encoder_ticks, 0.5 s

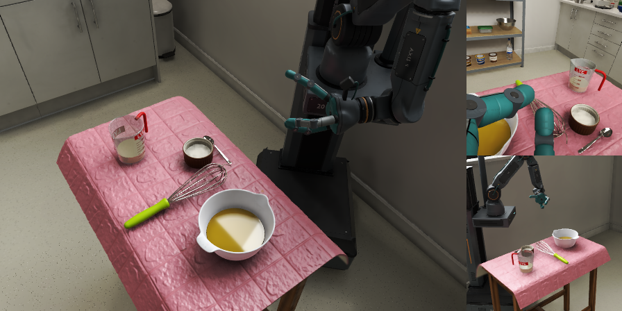R joints -13 37 133 -119 98 -106, 466 -161 274, 23 -96 -14, -90 -16 -40, 76, tips 0 -19 147, 92 53 132, -12 7 147. Torso joints 516. Camera 1140 -213 829, -69 -8 -72, -15 99 4
1900,2467,3561,695,3165,838,76,0,-19,147,92,53,132,-12,7,147,516

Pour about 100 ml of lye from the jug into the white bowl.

2108,2525,3468,705,3030,1041,77,0,-19,147,92,53,132,-12,7,146,516
